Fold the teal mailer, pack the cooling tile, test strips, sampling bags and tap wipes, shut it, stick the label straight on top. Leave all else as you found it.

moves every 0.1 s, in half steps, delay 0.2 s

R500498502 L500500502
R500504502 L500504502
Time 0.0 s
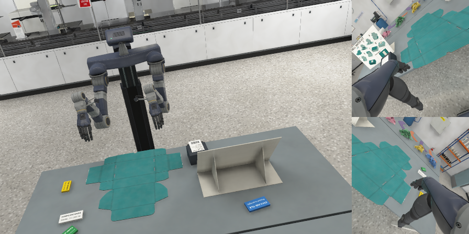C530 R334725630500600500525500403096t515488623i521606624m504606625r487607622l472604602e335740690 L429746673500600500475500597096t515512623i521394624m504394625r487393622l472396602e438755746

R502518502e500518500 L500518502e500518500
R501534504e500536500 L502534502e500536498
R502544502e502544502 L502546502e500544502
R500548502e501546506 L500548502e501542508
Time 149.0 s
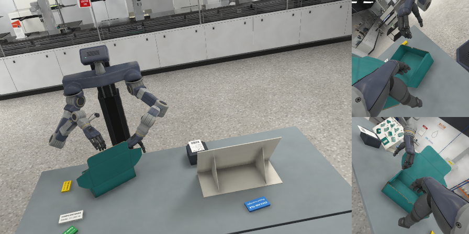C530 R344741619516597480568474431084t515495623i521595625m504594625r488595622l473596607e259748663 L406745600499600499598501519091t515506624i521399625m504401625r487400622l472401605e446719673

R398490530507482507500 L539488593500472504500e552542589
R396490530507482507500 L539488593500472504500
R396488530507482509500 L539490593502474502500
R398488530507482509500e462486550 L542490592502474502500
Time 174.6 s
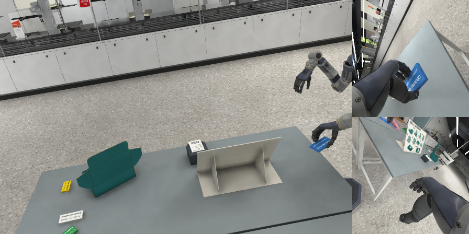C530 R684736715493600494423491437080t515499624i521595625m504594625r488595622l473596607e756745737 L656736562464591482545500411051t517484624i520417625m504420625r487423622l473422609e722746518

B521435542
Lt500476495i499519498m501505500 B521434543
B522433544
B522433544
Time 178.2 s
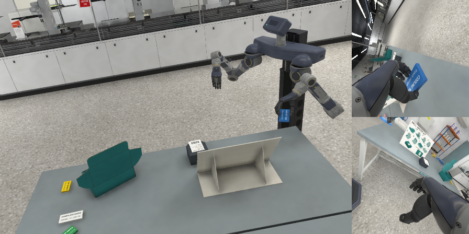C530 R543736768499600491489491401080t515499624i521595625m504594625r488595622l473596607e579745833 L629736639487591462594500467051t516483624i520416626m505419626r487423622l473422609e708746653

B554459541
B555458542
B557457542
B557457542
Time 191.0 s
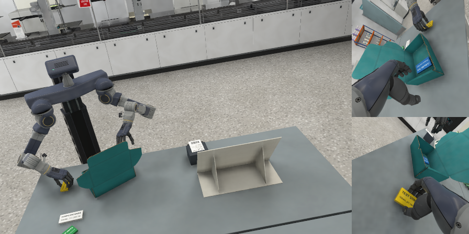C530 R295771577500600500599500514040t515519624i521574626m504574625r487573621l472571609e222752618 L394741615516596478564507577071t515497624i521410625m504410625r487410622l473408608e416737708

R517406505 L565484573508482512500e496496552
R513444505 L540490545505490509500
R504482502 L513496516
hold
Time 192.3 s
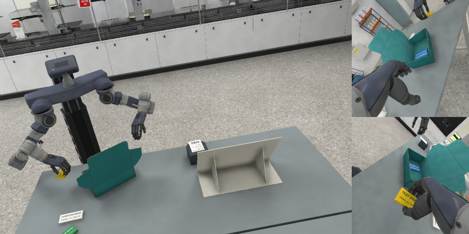C530 R298750577500600500599500514040t515519624i521574626m504574625r487573621l472571609e222743606 L409738632507599485551509585071t515497624i521410625m504410625r487410622l473408608e415737719

R563472511500490500500
R585480514500486500500t499521495m500494498
R597494517500482500500e560474440
R601500518500482500500e566474445
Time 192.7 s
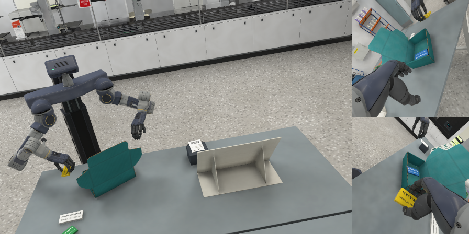C530 R310747579500600500598500521040t515519624i521574626m504574625r487574621l472571609e229739596 L409738632507599485551509585071t515497624i521410625m504410625r487410622l473408608e415737719

R601498518498484499500e575476451 L498498504
R601498518499484497500e580478458
R601500518501482498500e584478464
R602500516499482497500e588476470
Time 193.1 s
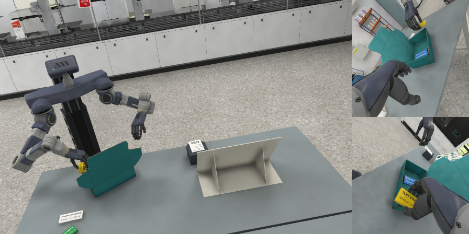C530 R333746582500600500594500534040t515519624i521574626m504574625r487574621l472571609e245733585 L409738632507599485551509585071t515497624i521410625m504410625r487410622l473408608e415737719

R602498516498482499500e592474478
R599500517498482499500e595474485
R595504516499484497500e589476494
R577522513501486498500
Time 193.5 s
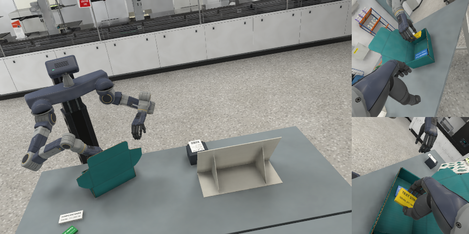C530 R357747585499600500588501547040t515519624i521574626m504574625r487574621l472571609e266727579 L409738632507599485551509585071t515497624i521410625m504410625r487410622l473408608e415737719

R553546509501490498500 L497498501
R526572504499496497500
R506588502
R497574501
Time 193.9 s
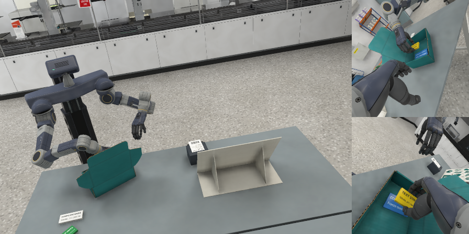C530 R370757588500600500585500553040t515519624i521574626m504574625r487574621l472571609e277728581 L409738632507599485551509585071t515497624i521410625m504410625r487410622l473408608e415737719

R496548498e494518508
R498530499e497508503
R497520501
R497512501
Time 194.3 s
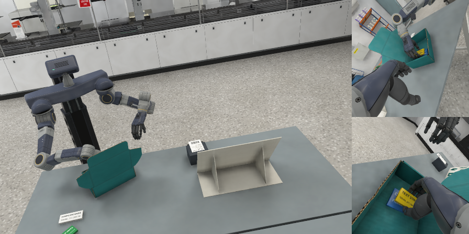C530 R370769587500600500585500553040t515519624i521574626m504574625r487574621l472571609e275734584 L409738632507599485551509585071t515497624i521410625m504410625r487410622l473408608e415737719

R497506501
hold
R497500501
hold
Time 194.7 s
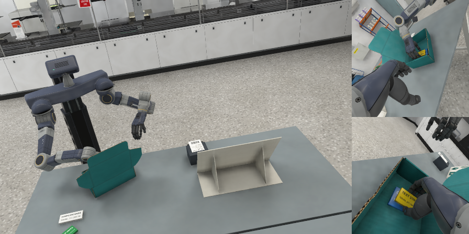C530 R370771587500600500585500553040t515519624i521574626m504574625r487574621l472571609e275735584 L409738632507599485551509585071t515497624i521410625m504410625r487410622l473408608e415737719

hold
Rt500511498i500494499m500497499r500498500
Rt500499500i500499500m500499500r500499500
Rt500499500i500502500m500501500r500502500l500502500
Rt500498500i500503500m500503500r500503500l500503500
Rt500497500i500504500m500504500r500505500l500505500
Rt500493500i500508500m500508500r500508500l500512500
Rt500485500i500515500m500515500r500515500l500519498
Rt500484500i500516500m500516500r500517500l500519497
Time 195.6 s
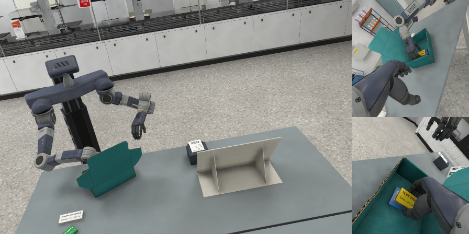C530 R370772587500600500585500553048t515515624i521578626m504578625r487578622l472575609e275735584 L409738632507599485551509585071t515497624i521410625m504410625r487410622l473408608e415737719

Rr500512500
hold
hold
hold
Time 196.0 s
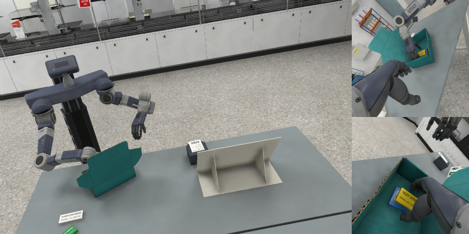C530 R370772587500600500585500553081t515499624i521595626m504595625r487595622l472596606e275735584 L409738632507599485551509585071t515497624i521410625m504410625r487410622l473408608e415737719

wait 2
R497496501
R497492501
R497484501
R499472502
R497450501
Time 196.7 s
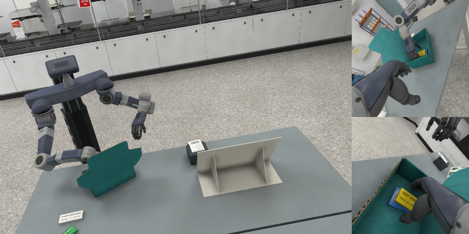C530 R370771587500600500585500553082t515498624i521595626m504595625r487596622l472596606e275735584 L409738632507599485551509585071t515497624i521410625m504410625r487410622l473408608e415737719

R494422498
R484414491500504500500e498458480
R472426484502514501500e479468483
R455450473503528499500e456490490
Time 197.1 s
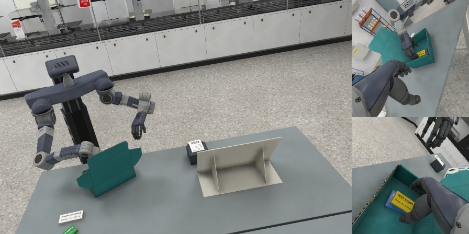C530 R369757587501600500585500553082t515498624i521595626m504595625r487596622l472596606e275728581 L409738632507599485551509585071t515497624i521410625m504410625r487410622l473408608e415737719

R441474465505540498500e434508498
R432488461505546498500
R431492458505548498500
R431492458505548498500
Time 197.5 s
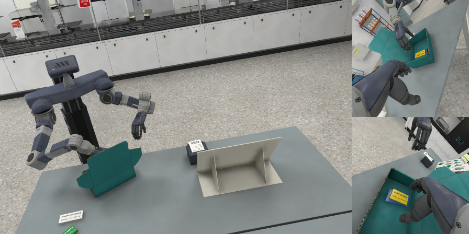C530 R359748580502600502595498531082t515498624i521595626m504595625r487596622l472596606e262729580 L409738632507599485551509585071t515497624i521410625m504410625r487410622l473408608e414737719

R431492458505548498500
R431492458505548498500e436512519
R431492458505548498500
R434494455504548500500
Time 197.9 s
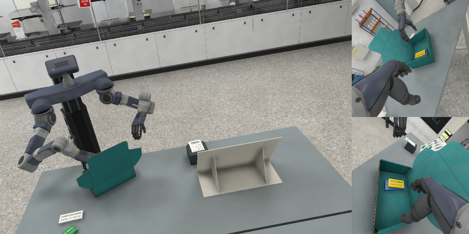C530 R343746571505600505600495493082t515498624i521595626m504595625r487596622l472596606e246733585 L409738632507599485551509585071t515497624i521410625m504410625r487410622l473408608e415737719

R440496451504546500500
R450500444505546498500
R458504435505548498500e479500509
R463508428504548500500
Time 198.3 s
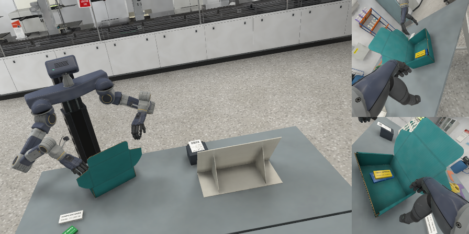C530 R330745560509599506590494457082t515498624i521595626m504595625r487596622l472596606e237736590 L409738632507599485551509585071t515497624i521410625m504410625r487410622l473408608e415737719

R466510425504548500500
R468508426505548498500
R469508429505548498500
R470510427503548499500e506490492
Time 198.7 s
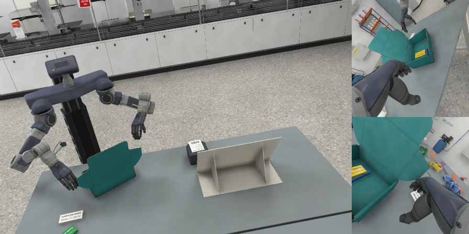C530 R322747544513599507568496427082t515498624i521595626m504595625r487596622l472596606e236736590 L409738632507599485551509585071t515497624i521410625m504410625r487410622l473408608e415737719

R472512426503548499500
R489520428503544497500
R516534431503538499500
R528552442502530501500
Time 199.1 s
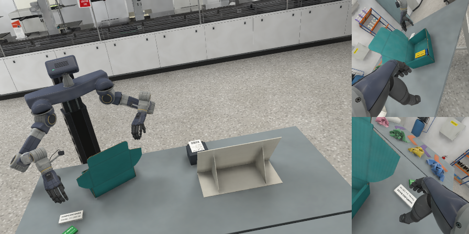C530 R316750527517598505536499407082t515498624i521595626m504595625r487596622l472596606e239734588 L409738632507599485551509585071t515497624i521410625m504410625r487410622l473408608e415737719

R526572463500520500500e534514497
R514564482500510500500
R504530495
R501504503498500499500
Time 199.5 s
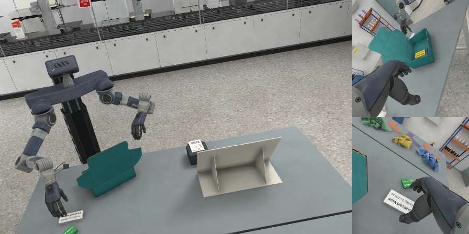C530 R321763515518598504517501401082t515498624i521595626m504595625r487596622l472596606e246736586 L409738632507599486551509586071t515497624i521410625m504410625r487410622l473408608e415737719

hold
hold
R501528503t500509500i500493500m500491500r500492500l500495502
R499552502t500513500i500489500m500488500r500489500l500492503
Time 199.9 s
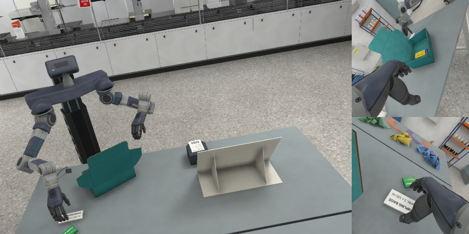C530 R321765515518598503516500401082t515498624i521595626m504595625r487596622l472596606e247736586 L409738632507599485551509585071t515497624i521410625m504410625r487410622l473408608e415737719

R499548502t500512500i500490500m500488500r500489500l500492502
R499530502t500511500i500490500m500488500r500488500l500488501
R499514502t500504500i500490500m500495500r500495500l500492500
R499506502t500503500i500496500m500495500r500495500l500495500
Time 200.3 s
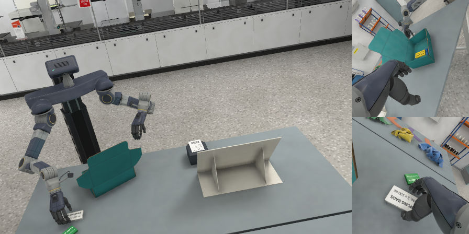C530 R321774515518598503517500401058t515510624i521584626m504583625r487584622l472588609e247741589 L409738632507599485551509585071t515497624i521410625m504410625r487410622l473408608e415737719

R498504504500502500500t501500500i500500499m500499500r500495500l500495500
R498504504t501509499i500497499m500498499
Rt501518498i500492499m500496499r500498499
Rt501523496i499489499m500494499r500497499
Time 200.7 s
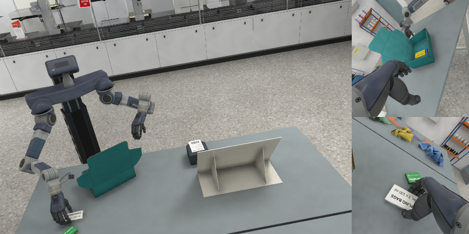C530 R321775515518598502516499401053t515511624i521580625m504579625r487578622l472578609e247741589 L409738632507599485551509585071t515497624i521410625m504410625r487410622l473408608e415737719

Rt500521497
Rt500522496i500487498m500492499r501497500l500498500
hold
hold
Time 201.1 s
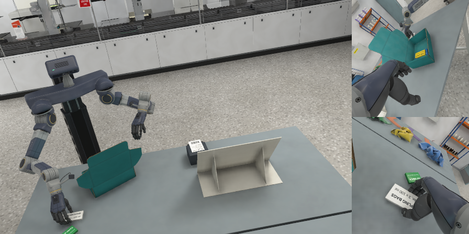C530 R321775515518598502516499401049t516514624i521578625m504578625r488578622l472575609e247741589 L409738632507599485551509585071t515497624i521410625m504410625r487410622l473408608e415737719

Rt499522496
hold
R498492504
R498476504
R495444507e493474486
R489418517e485466483
R476410531e478474491
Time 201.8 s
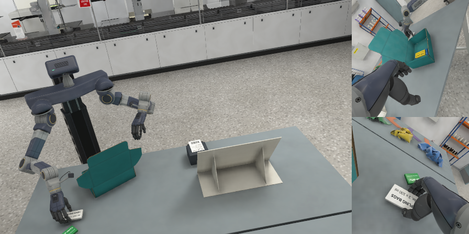C530 R321769516518598503516500401049t515514624i521578625m504578625r488578622l472575609e246739588 L409738632507599486551509585071t515497624i521410625m504410625r487410622l473408608e415737719

R470418542e474480496
R480450528
R494484510
hold
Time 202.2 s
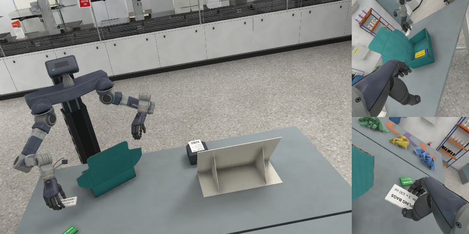C530 R316753522518598502516499401049t515514624i521578625m504578625r488578622l472575609e241734587 L409738632507599485551509585071t515497624i521410625m504410625r487410622l473408608e415737719

hold
R496490526500478500500
R490480550500456500500
R489478558501450498500
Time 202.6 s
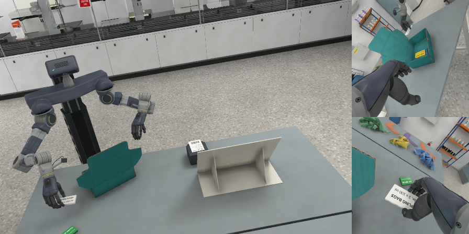C530 R316752524518598504523500403049t515514624i521578625m504578625r488578622l472575609e240735588 L409738632507599486551509585071t515497624i521410625m504410625r487410622l473408608e415737719

R491480557501450498500
R492482555500450500500e476496510
R497482555502450501500e481492505
R506484552502450501500e494494500
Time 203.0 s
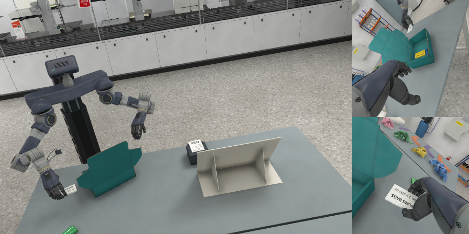C530 R314748537515598510558500418049t515514624i521578625m504578625r488578622l472575609e233736591 L409738632507599485551509585071t515497624i521410625m504410625r487410622l473408608e415737719

R519488549500450500500e507494494
R531492545501450498500e516492487
R539496542503450499500
R541498541500452500500
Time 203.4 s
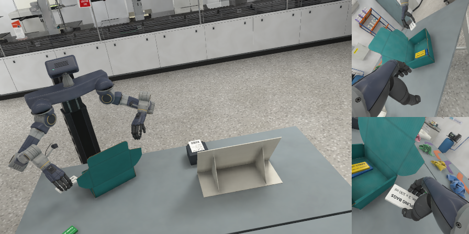C530 R318746548510598516584500446049t515514624i521578625m504578625r488578622l472575609e234734590 L409738632507599485551509585071t515497624i521410625m504410625r487410622l473408608e415737719

R541496541500452500500
R541496541500450500500
R543496542500450500500
R546498541500452500500
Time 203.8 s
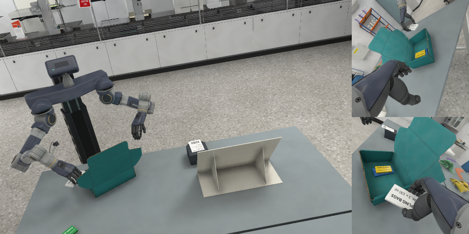C530 R327745557503598519598500482049t515514624i521578625m504578625r488578622l472575609e242732585 L409738632507599485551509585071t515497624i521410625m504410625r487410622l473408608e415737719

R550500540500452500500e553478477
R557504539501450498500e561476478
R563508537501450498500
R565510536500452500500
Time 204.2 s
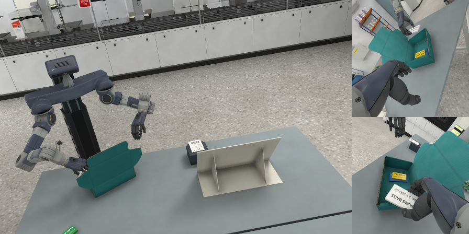C530 R339746566496598519598500521049t515514624i521578625m504578625r488578622l472575609e254728580 L409738632507599485551509585071t515497624i521410625m504410625r487410622l473408608e415737719

R563516535500454500500
R549536527500464500500
R534556516498478499500
R516580509498490499500
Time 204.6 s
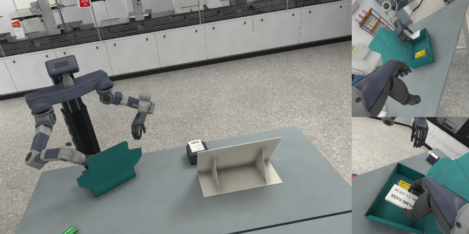C530 R352751573490598517585500552049t515514624i521578625m504578625r488578622l472575609e271725579 L409738632507599485551509585071t515497624i521410625m504410625r487410622l473408608e415737719

R504592502e503534514
R498576499e497526512
R496550500e501520509
R497532501e501512507
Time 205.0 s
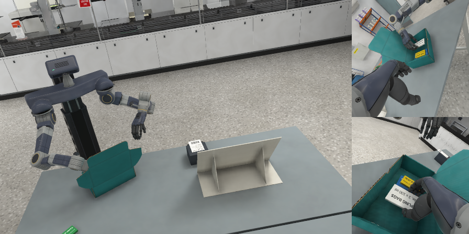C530 R355769573489598516583500556049t515514624i521578625m504578625r488578622l472575609e273731582 L409738632507599485551509585071t515497624i521410625m504410625r487410622l473408608e415737719

R497520501
R499512502
R497506501
R497504501
